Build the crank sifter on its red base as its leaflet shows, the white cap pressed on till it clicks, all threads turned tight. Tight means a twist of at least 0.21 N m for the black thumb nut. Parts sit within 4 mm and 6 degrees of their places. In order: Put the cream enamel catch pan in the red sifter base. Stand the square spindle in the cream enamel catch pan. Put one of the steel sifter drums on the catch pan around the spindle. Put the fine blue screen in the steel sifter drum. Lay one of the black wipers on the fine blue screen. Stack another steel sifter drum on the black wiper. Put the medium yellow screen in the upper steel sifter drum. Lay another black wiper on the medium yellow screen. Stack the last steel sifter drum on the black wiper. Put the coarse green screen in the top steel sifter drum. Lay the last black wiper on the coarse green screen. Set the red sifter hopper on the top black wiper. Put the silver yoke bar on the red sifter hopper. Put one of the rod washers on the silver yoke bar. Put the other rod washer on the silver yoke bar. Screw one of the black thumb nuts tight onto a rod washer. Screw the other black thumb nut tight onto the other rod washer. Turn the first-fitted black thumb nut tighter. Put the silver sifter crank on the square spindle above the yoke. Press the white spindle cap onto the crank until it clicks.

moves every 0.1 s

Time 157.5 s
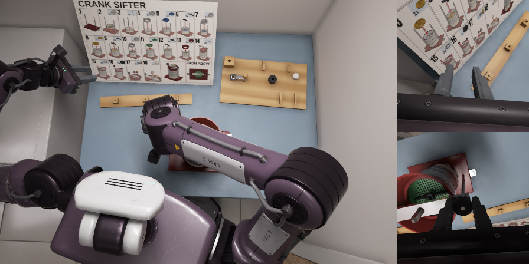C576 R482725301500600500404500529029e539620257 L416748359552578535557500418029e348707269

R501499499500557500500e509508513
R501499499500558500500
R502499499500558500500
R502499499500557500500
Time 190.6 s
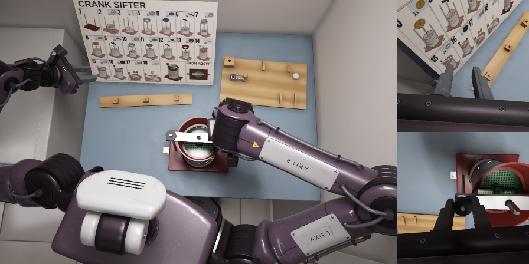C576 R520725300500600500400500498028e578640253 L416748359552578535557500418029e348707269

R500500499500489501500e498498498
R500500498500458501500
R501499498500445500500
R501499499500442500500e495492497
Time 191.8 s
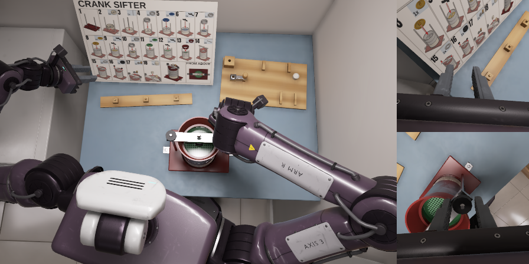C576 R520725300500600500575500434037e573633248 L416748359552578535557500418029e348707269

R501500498500443500500e500500501
R501500498501442500500
R501500499500442501500
R501499499500443500500e500500502
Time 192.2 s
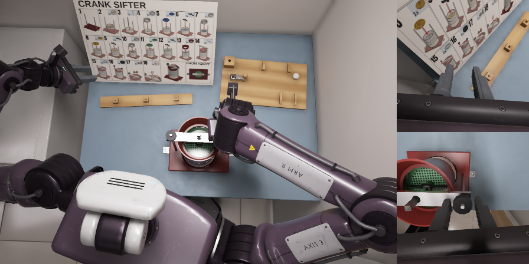C576 R520725300500600500599500517037e573633248 L416748359552578535557500418029e348707269

R500499499501442500500
R500500499500442500500
R501500498500443500500
R500499498500443501500e502503502
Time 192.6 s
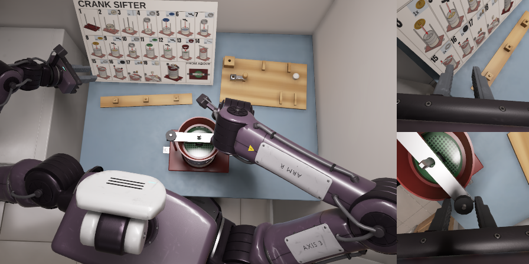C576 R520725300500600500549500587037e572632247 L416748359552578535557500418029e348707269

R501499498500443501500
R501500499500442500500
R500500499500442500500e500501503
R500500499500443500500
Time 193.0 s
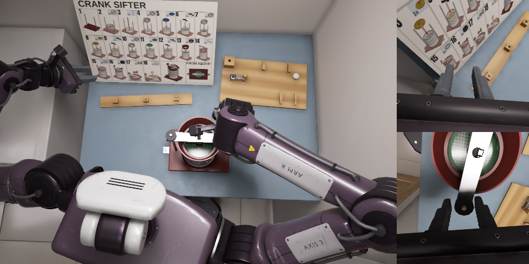C576 R520725300500600500463500593037e573633248 L416748359552578535557500418029e348707269

R501499499500443500500
R501499498500445500463
R501500498500457500500
R501500499500472500500e495495498
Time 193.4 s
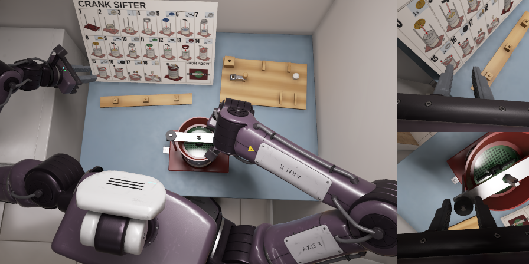C576 R520725300500600500410500545033e571631247 L416748359552578535557500418029e348707269

R500499499500486500500
hold
hold
hold
hold
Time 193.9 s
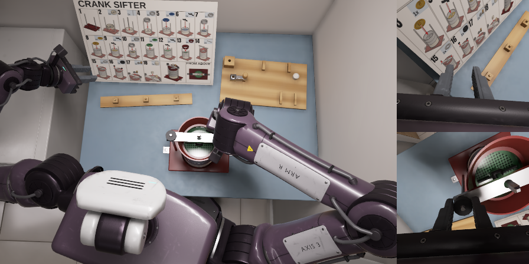C576 R520725300500600500407500538029e570630246 L416748359552578535557500418029e348707269

R501499498500525500500
R501499498500550500500
R501499498500557500500e506506505
R501499498500557500500
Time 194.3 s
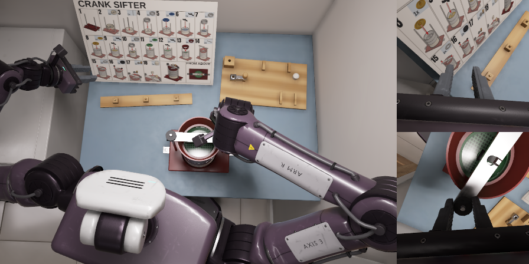C576 R520725300500600500454500589029e572632248 L416748359552578535557499418029e348707269

R501499498500558500500
R501499498500558500500e504505505
R501499497500557500500
R502499497500557499500
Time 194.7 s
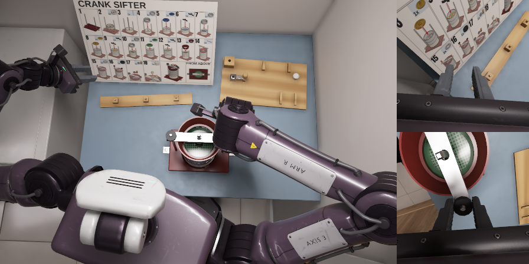C576 R520725300500600500540500592029e575635250 L416748359552578535557499418029e348707269

R501499497500558499500e503505505
R501499496500558500500
R501499496500557500500
R501499496500557499500e502504505
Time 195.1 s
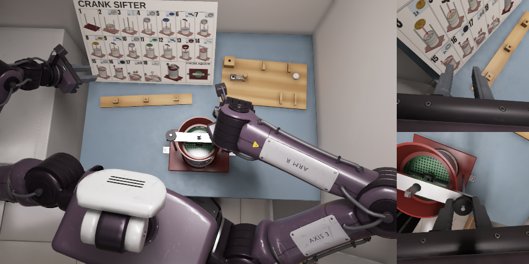C576 R520725300499600501596500527029e577639252 L416749359552578535557499418029e348707269

R501499496500558499500e501503505
R500499496499558500500e501503505
R500499496499558500500e497496500
R500499496499557500500e497496499
